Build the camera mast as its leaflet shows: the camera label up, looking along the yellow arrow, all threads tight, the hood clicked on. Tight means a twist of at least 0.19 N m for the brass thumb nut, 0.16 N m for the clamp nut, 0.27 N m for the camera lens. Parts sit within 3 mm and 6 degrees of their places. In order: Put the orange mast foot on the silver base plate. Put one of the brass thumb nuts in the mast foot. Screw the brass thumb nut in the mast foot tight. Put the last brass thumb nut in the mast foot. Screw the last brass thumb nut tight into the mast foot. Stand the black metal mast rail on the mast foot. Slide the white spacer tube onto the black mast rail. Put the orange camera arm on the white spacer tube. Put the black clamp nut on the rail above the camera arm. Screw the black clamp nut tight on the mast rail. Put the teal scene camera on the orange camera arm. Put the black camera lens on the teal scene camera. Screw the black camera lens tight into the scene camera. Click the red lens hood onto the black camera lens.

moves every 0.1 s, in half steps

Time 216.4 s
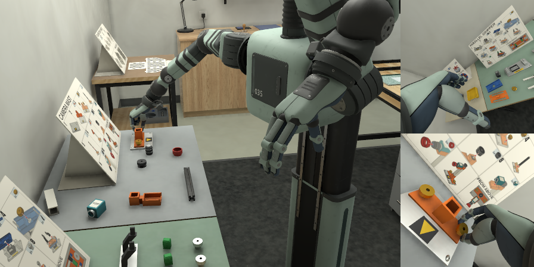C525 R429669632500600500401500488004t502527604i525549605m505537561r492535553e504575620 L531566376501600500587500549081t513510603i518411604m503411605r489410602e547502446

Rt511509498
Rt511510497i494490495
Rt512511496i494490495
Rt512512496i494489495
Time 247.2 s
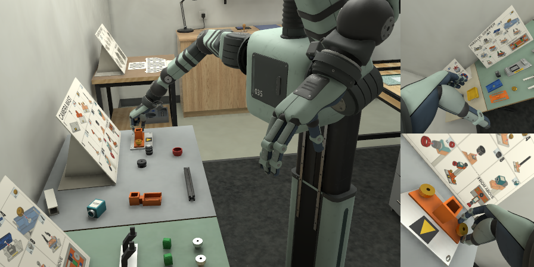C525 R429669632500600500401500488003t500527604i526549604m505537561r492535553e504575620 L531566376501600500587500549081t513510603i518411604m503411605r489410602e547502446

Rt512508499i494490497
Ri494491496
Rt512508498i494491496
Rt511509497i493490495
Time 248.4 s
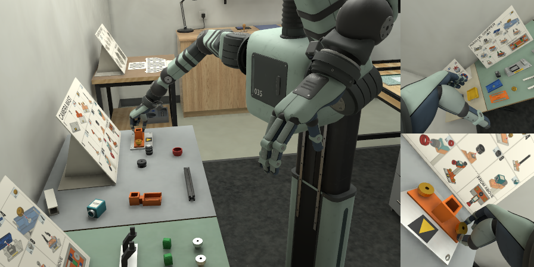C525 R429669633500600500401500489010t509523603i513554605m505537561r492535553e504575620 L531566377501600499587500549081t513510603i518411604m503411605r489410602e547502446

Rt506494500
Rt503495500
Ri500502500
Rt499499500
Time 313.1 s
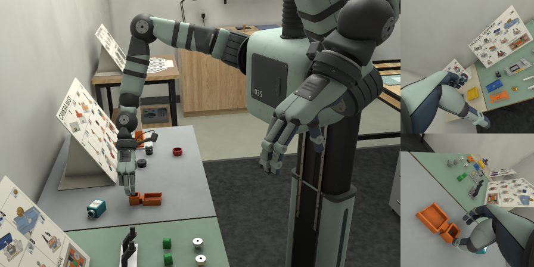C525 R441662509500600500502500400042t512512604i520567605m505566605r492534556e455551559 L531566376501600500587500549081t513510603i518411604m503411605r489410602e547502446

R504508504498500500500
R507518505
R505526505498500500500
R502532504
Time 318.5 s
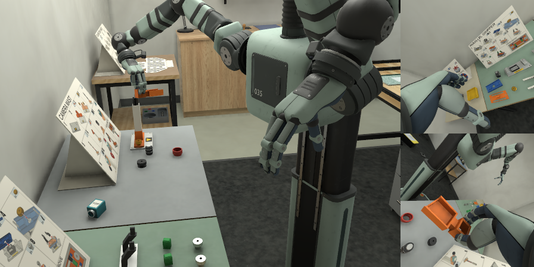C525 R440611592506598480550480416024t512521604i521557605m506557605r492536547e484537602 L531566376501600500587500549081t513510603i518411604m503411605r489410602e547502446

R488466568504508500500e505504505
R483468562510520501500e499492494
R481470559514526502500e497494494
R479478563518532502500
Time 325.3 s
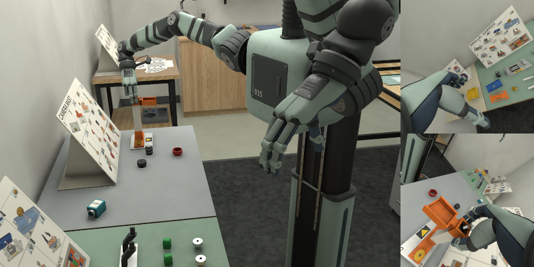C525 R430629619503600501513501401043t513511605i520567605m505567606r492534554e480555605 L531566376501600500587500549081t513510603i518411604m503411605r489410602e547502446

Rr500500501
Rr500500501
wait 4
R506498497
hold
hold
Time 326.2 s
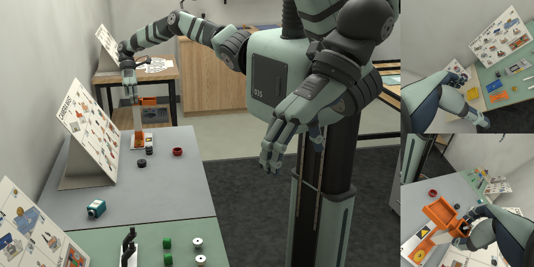C525 R430629619503600501513501401042t513512605i520567605m505567606r492534555e480555605 L531566376501600500587500549081t513510603i518411604m503411605r489410602e547502446

hold
R504480500
R504462500
R506450499
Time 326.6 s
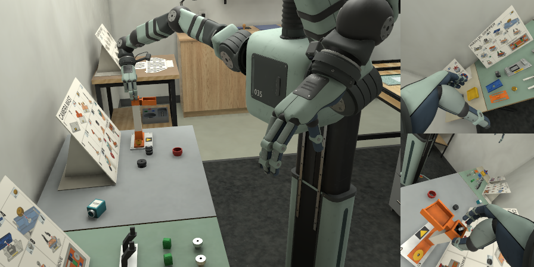C525 R430624619503600501512501401042t513512605i520567605m505567606r492534555e480552605 L531566376501600500587500549081t513510603i518411604m503411605r489410602e547502446

R506452497
R504468498
hold
hold
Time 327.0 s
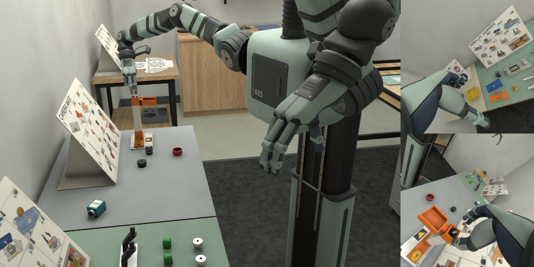C525 R430619619503600501512501401042t513512605i520567605m505567606r492534555e481548604 L531566376501600500587500549081t513510603i518411604m503411605r489410602e547502446

hold
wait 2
Ri499501500m500499499
Rt500495501i498507501m499491496
Rt500487501i496515501m499478483
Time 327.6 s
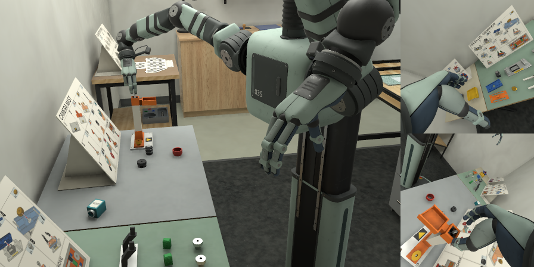C525 R430619619503600501512501401044t513510605i519571606m505562603r492534555e481548604 L531566376501600500587500549081t513510603i518411604m503411605r489410602e547502446

Rt500481499i495519499m500472468
Rt500482498i494515497m501479463
hold
Rm500499489
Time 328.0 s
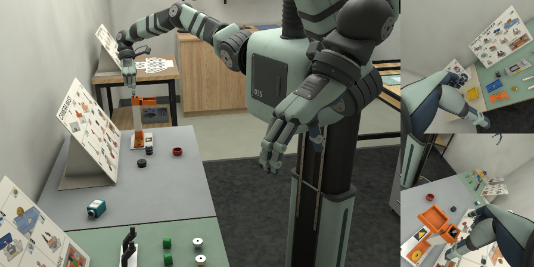C525 R430619619503600501512501401059t513490604i513587605m505537565r492534555e481548604 L531566376501600500587500549081t513510603i518411604m503411605r489410602e547502446

Rm500500496
Rm500500498
hold
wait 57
R505468493t500506501i500498500
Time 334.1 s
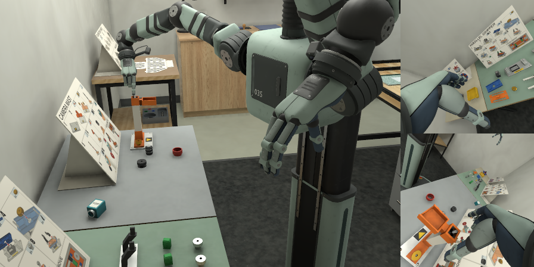C525 R430619619503600501513501401060t513489603i513587604m505537563r492534555e481548604 L531566376501600500587500549081t513510603i518411604m503411605r489410602e547502446

R506446483t500510501i500495501
R511476452502504498500t500512501i500492501
R515522426500506496500t500512501i500492500
R514542430498510498500t500511500i500494499
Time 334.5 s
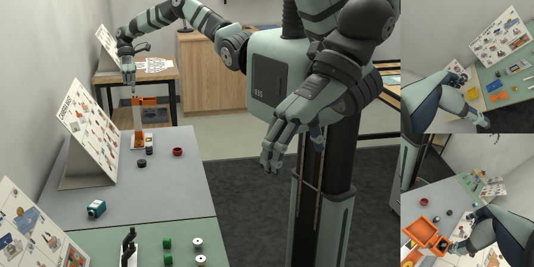C525 R432616609504600501510501401043t513501605i513577607m505537563r492534555e484539603 L532566376501600500587500549081t513510603i518411604m503411605r489410602e547502446

R510542446498514498500t500506500
R509538455496516500500t500504500i500496499
R509540453494518503500t500503500i500498500
R513554436492528503500i500497500
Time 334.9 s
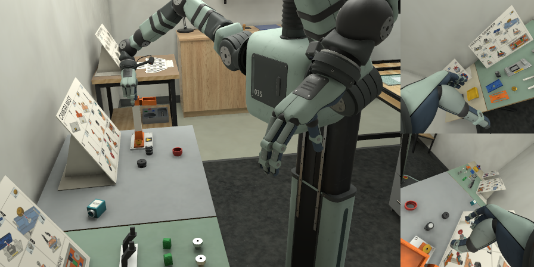C525 R433625598505600498498498400033t513508605i513572606m505537563r492534555e486539604 L531566376501600500587500549081t513510603i518411604m503411605r489410602e547502446

R514568416490538503500i500498500e487504491
R517574407494542503500t501514498i501485498m500500498r500500498e469502477
R519576409498540504500t499500500i500499500m500500499r500500501e458502465
R522582415506532503500t500507499i500493499r500500499e451510459
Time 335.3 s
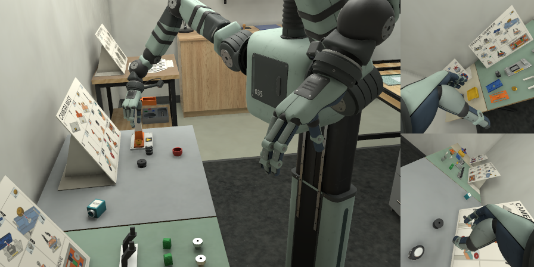C525 R436641579501600493469494405021t513517604i513562605m505537561r492534555e480539599 L531566376501600500587500549081t513510603i518411604m503411605r489410602e547502446

R526586427512526501500t499493500i499506500m500500501r500500501e456524469
R520576451510516501500
R511558477504508502500
R507538491502504502500
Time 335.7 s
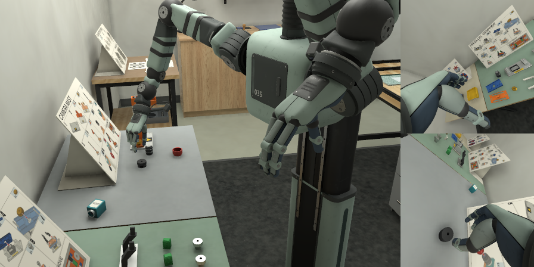C525 R440658568501600500457500410029t512511604i512568605m505537562r492534555e474546596 L531566376501600500587500549081t513510603i518411604m503411605r489410602e547502446

R504522498
R502512500
R502508500
R502506498
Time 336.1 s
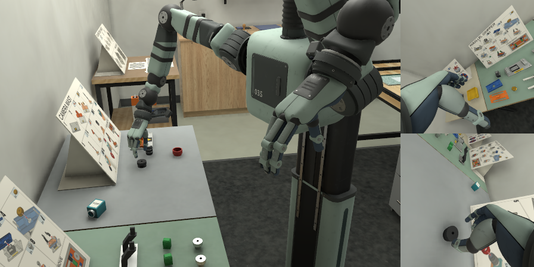C525 R440662568500600500456500410030t512510604i512568605m505537562r492534555e473550597 L531566376501600500587500549081t513510603i518411604m503411605r489410602e547502446

R502504498
R502502500
hold
R504500500
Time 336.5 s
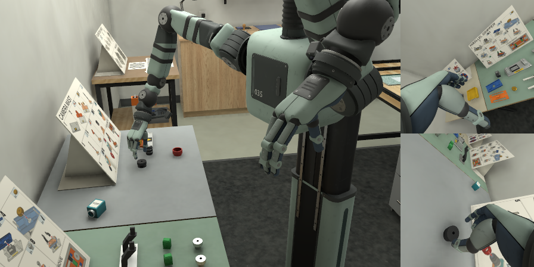C525 R440663568500600500456500410030t512510604i512568605m505537562r492534555e473551597 L531566376501600500587500549081t513510603i518411604m503411605r489410602e547502446

hold
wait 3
R502498500
hold
R500500500
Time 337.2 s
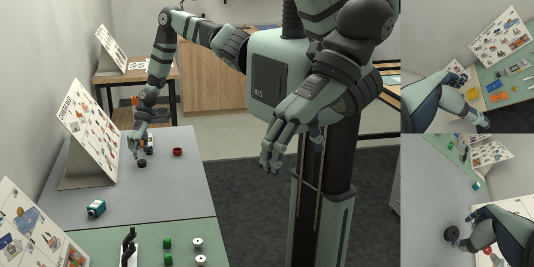C525 R440663568500600500456500410030t512510604i512568605m505537562r492534555e473551597 L531566376501600500587500549081t513510603i518411604m503411605r489410602e547502446

hold
R502498500
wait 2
R504508502
R504518504
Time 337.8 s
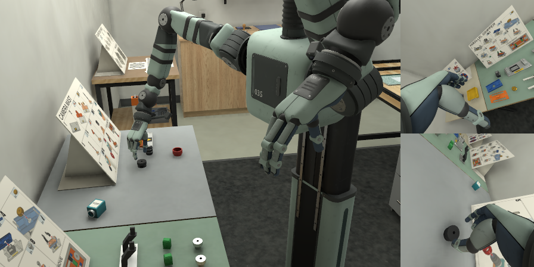C525 R440664568500600500456500410030t512510604i512568605m505537562r492534555e473552598 L531566376501600500587500549081t513510603i518411604m503411605r489410602e547502446

R504528504
R504530502
R502526500
R502520498
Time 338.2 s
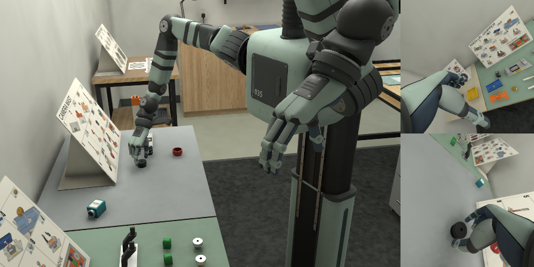C525 R440670569500600500456500410030t512510604i512568605m505537562r492534555e473558600 L531566376501600500587500549081t513510603i518411604m503411605r489410602e547502446

hold
hold
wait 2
Rt500503500i500498500
Rt500506500i500495500
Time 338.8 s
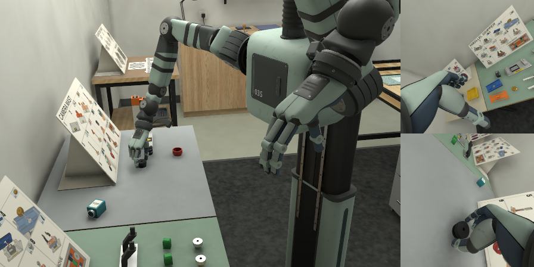C525 R440672569500600500456500410030t512510604i512568605m505537562r492534555e473560600 L531566376501600500587500549081t513510603i518411604m503411605r489410602e547502446

hold
Rt500505500i500495500
Rt500504500i500496500
Ri500496500
Rt500503500i500496500
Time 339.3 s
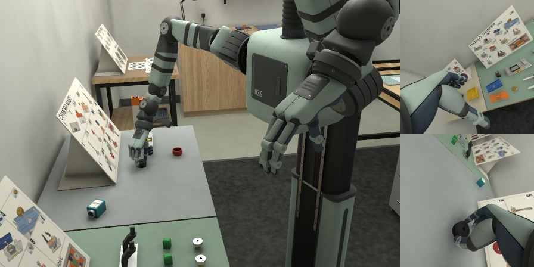C525 R440672569500600500456500410019t512517604i513561605m505537562r492534555e473560600 L531566376501600500587500549081t513510603i518411604m503411605r489410602e547502446

Rt500503500i500496500
Rt500501500i500499500
Rt501505499i501495499m500500499r500500499
Rt501509498i501491498m500500497r500500497
Rt501510498i501489498
Rt501511498i501489498m500500497
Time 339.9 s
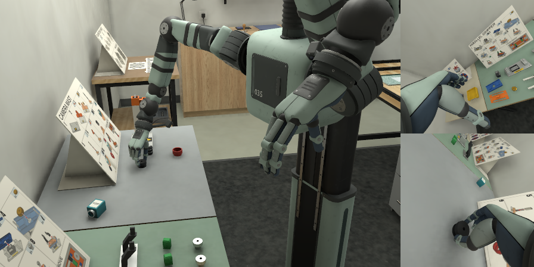C525 R440672569500600500456500410017t513519604i513559605m505537560r492534553e473560600 L531566376501600500587500549081t513510603i518411604m503411605r489410602e547502446

Rm500500497r500500498
Rr500500498
Rm500500497r500500498
hold
R504494500m500500498r500500498
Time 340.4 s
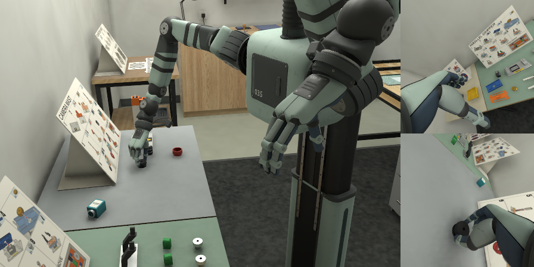C525 R440672569500600500456500410017t513519604i513559605m505537556r492534551e473560600 L531566376501600500587500549081t513510603i518411604m503411605r489410602e547502446

R504468504m500500498
R509438509498502502500
R519412526499510506500m500500498r500501498
R529398545499520510500
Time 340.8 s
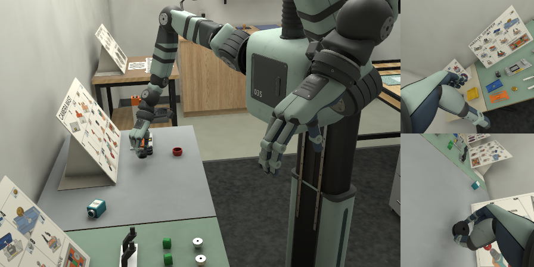C525 R442660571498600500454499411017t513519604i513559605m505537554r492534549e474548597 L531566376501600500587500549081t513510603i518411604m503411605r489410602e547502446

R538400562499528512500e526414479
R541410574495532511500e517436476
R532412581489540509500t500510498m500501499r500501499e505458475
R520410584485546506500e513468488
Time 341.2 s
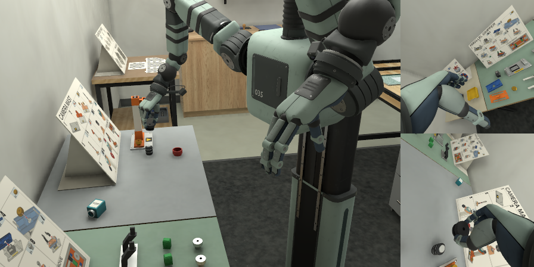C525 R448639586490599498434491426017t513519604i513559605m505537553r492535547e478533593 L532566376501600500587500549081t513510603i518411604m503411605r489410602e547502446

R508412586478550503500e529472507
R496414585476554501500e540472515
R482416583481554496500
R465416581491550491500e509466475
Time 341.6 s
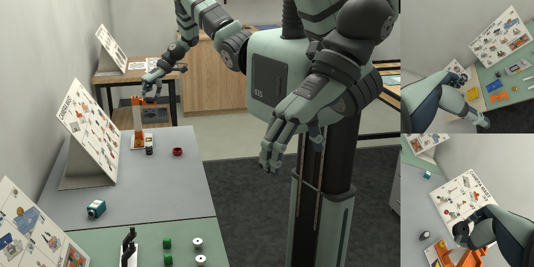C525 R447620605487598487411482459017t512519604i513559605m505538552r492536547e485525593 L531566376501600500587500549081t513510603i518411604m503411605r489410602e547502446

R442426571504544485500e479468444
R424440557516536480500
R432474538518526482500
R456508523513516486500
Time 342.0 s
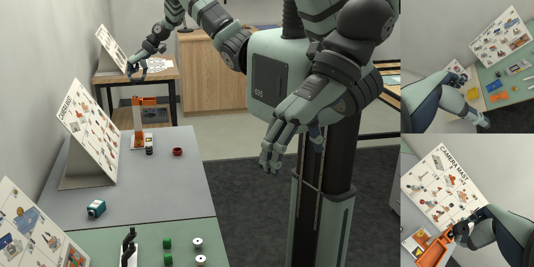C525 R433609618497600497401496484017t512519604i513559605m505538552r492536547e480521582 L531566376501600500587499549081t513510603i518411604m503411605r489410602e547502446

R484522514507508493500
R499518508
R504512502
R504508498
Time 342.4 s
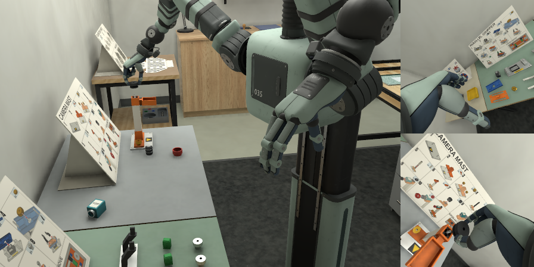C525 R430613620500600500401500487017t512519604i513559605m505538552r492536547e478523582 L531566377501600499587500549081t513510603i518411604m503411605r489410602e547502446

R504506496
R502504496
R502504500
hold
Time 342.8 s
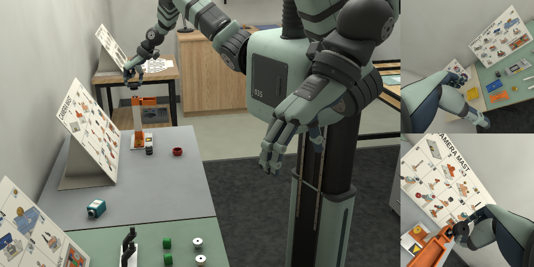C525 R430614619500600500401500487017t512519604i513559605m505538552r492536547e477524582 L531566376501600500587499549081t513510603i518411604m503411605r489410602e547502446

R504500500
hold
hold
hold
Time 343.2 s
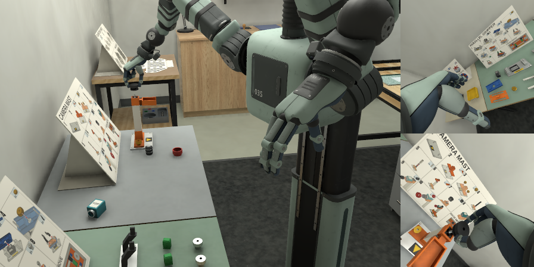C525 R430615620500600500401500487017t512519604i513559605m505538552r492536547e477524582 L531566376501600500587500549081t513510603i518411604m503411605r489410602e547502446

hold
hold
hold
R504502498500502500500
R504506496
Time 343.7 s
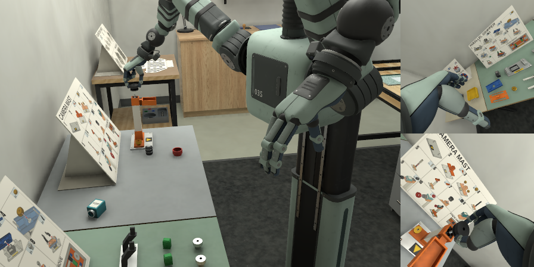C525 R430615619500600500401500488017t512519604i513559605m505538552r492536547e477524582 L531566376501600500587500549081t513510603i518411604m503411605r489410602e547502446

R504506496498502498500
R502504498
R502504500500500500500
hold
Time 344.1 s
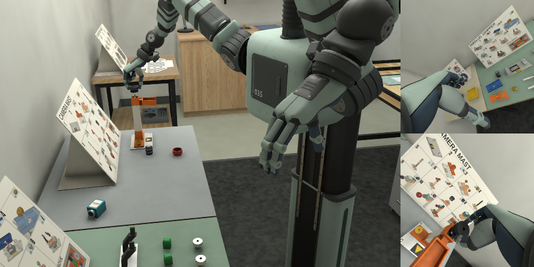C525 R430617619501600500401501488017t512519604i513559605m505538552r492536547e477525582 L531566376501600500587500549081t513510603i518411604m503411605r489410602e547502446

R504502500
R504502500
R504504500
hold
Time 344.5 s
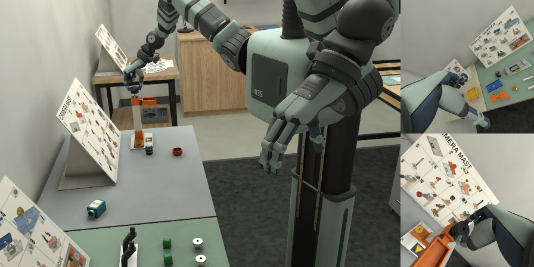C525 R430618619501600500401501488017t512519604i513559605m505538552r492536547e476525583 L531566376501600500587500549081t513510603i518411604m503411605r489410602e547502446

R502504500
R502508498
R504510498
R504510500
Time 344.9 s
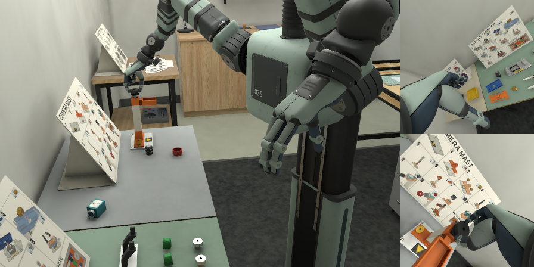C525 R430620619501600500401501488017t512519604i513559605m505538552r492536547e476526583 L531566376501600500587500549081t513510603i518411604m503411605r489410602e547502446

R502508500
R502508500
R504510500
R504508500
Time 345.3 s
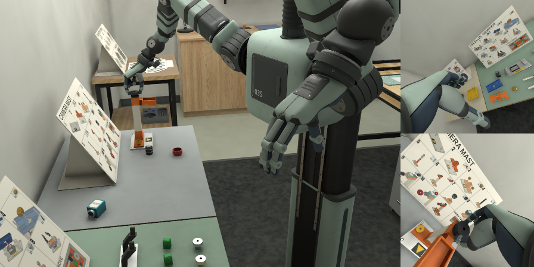C525 R430622619500600500401500488017t512519604i513559605m505538552r492536547e475528584 L531566376501600500587500549081t513510603i518411604m503411605r489410602e547502446

R504498500
hold
hold
hold
hold
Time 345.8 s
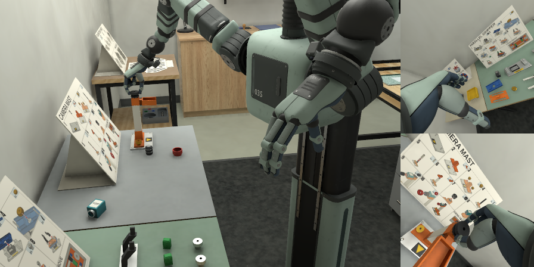C525 R430622619500600500401500488017t512519604i513559605m505538552r492536547e475528584 L531566376501600500587500549081t513510603i518411604m503411605r489410602e547502446

hold
R502498498500544500500
R502500498500586500500
R505500495502600500500
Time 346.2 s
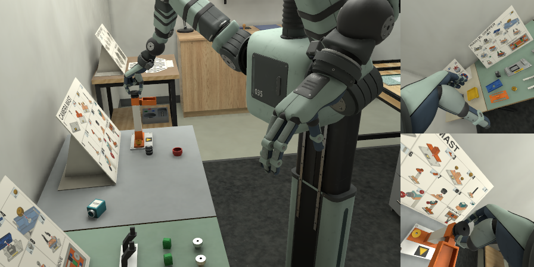C525 R430622619500600499404500529017t511519604i513559605m505538552r492536547e474524576 L531566376501600499587500549081t513510603i518411604m503411605r489410602e547502446

R506498497502602500500
R504500500502604500500
R504500500502602500500t503510498i501489497
R504500500500602498500
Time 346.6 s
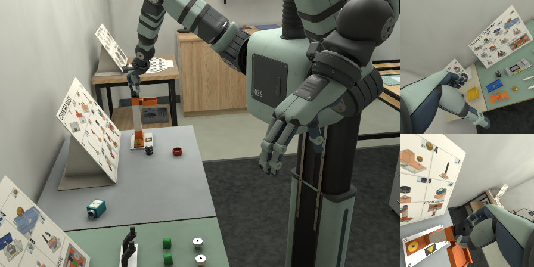C525 R430622619500600500451500587017t511519604i513559605m505538552r492536547e469523556 L531566376501600500587500549081t513510603i518411604m503411605r489410602e547502446

R502500500500604498500
R502498500502606500500
R502498500502604500500
R500498500500604500500
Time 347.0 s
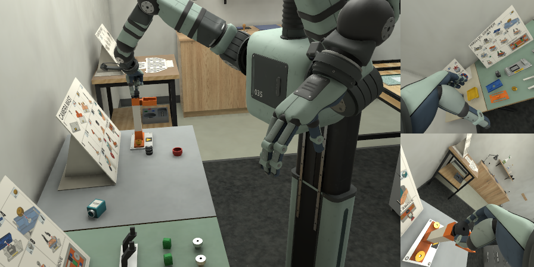C525 R430622619500600500527499596017t512519604i512559605m505538552r492536547e464529551 L531566376501600500587500549081t513510603i518411604m503411605r489410602e547502446

R500498500500602500500
R502498500500602500500
R502498498498602500500
R502498498498602500500
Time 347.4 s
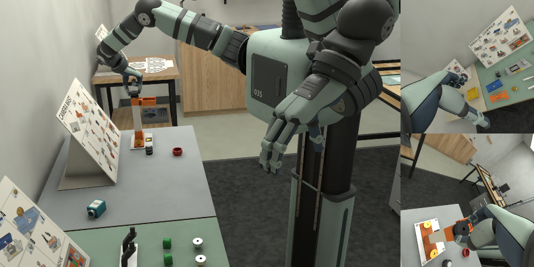C525 R430622619500600500587500550017t512519604i512559605m505538552r492536547e460539561 L531566376501600500587500549081t513510603i518411604m503411605r489410602e547502446

R504498498498602498500
R504498498498602498500
R502498498498602500500e509570573
R502498498500602500500
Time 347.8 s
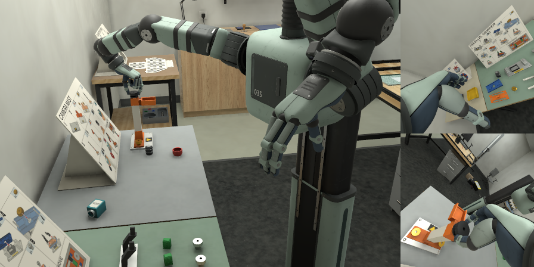C525 R430622619500600500597500475017t512519604i512559605m505538552r492536547e459554576 L531566376501600500587500549081t513510603i518411604m503411605r489410602e547502446

R504498500500600500500
R504496500498600500500
R502496500498602500500e530518553
R502496500498602500500
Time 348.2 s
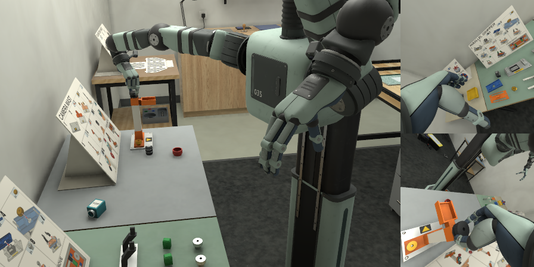C525 R430622619500600500552500414017t513519604i512559605m505538552r492536547e465564589 L531566376501600500587500549081t513510603i518411604m503411605r489410602e547502446

R504496498498602500500
R504496498500602500500
R504496498500594500500
R504496498498556498500e518496520
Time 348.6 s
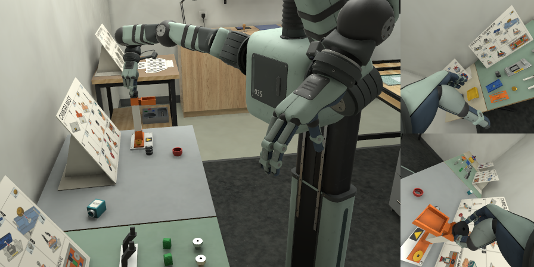C525 R430622619499600500483500401018t513518604i512559605m505538552r492536547e470562597 L531566376501600500587500549081t513510603i518411604m503411605r489410602e547502446

R506496497498520498500
hold
hold
Rt500508499i501492499
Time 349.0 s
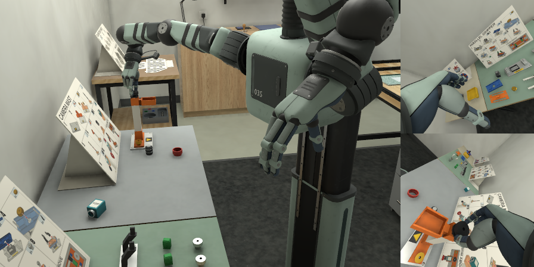C525 R430622619500600499480499402018t513518604i512559605m505538552r492536547e471562598 L531566376501600500587500549081t513510603i518411604m503411605r489410602e547502446

Rt500503500i500497500
Rt500499500i500501500
hold
Ri500501500
Rt500499500i500501500
Rt500497500i500503500
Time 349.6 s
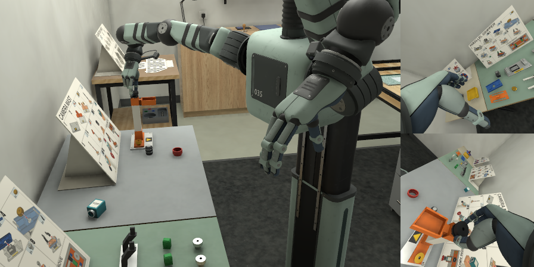C525 R430622619500600499480499402021t512516604i512561605m505538552r492536547e471562598 L531566376501600500587500549081t513510603i518411604m503411605r489410602e547502446

Rt500495500i500505500m500499503r500499502
Rm500499506r500499504
Rm500498506r500500505
Ri500502500m500499506r500499505
